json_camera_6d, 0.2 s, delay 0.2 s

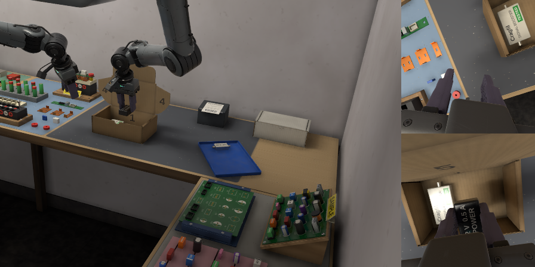R -286 -105 1639, -2 79 61, 95 21 -24, 37. L -494 -161 1605, 4 69 72, 59 57 -58, 45. Base. Camera 736, 9 -90 -42
{"right": {"position": [-0.286, -0.105, 1.639], "rotation": [0.319, -0.572, 0.756, 0.948, 0.208, -0.242], "gripper": 0.037}, "left": {"position": [-0.494, -0.161, 1.605], "rotation": [0.806, -0.445, 0.390, 0.590, 0.565, -0.576], "gripper": 0.045}, "base": [0.000, 0.000, 0.000]}

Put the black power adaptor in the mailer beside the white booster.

{"right": {"position": [-0.290, -0.050, 1.669], "rotation": [0.319, -0.572, 0.756, 0.948, 0.208, -0.242], "gripper": 0.028}, "left": {"position": [-0.494, -0.161, 1.605], "rotation": [0.806, -0.445, 0.390, 0.590, 0.565, -0.576], "gripper": 0.045}, "base": [0.000, 0.000, 0.000]}
